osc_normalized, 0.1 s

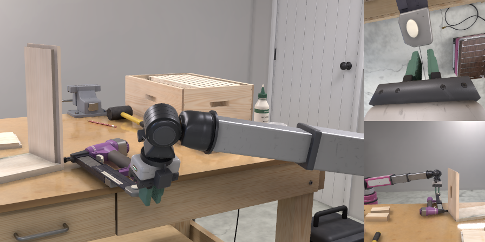R 787 -348 41, -4 -35 -94, -100 -2 5, 15. Camera 1246 542 415, -51 -84 -20, -86 51 2

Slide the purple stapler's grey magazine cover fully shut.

[0.001, -0.015, 0.000, 0.000, 0.000, 0.000, 0.68]
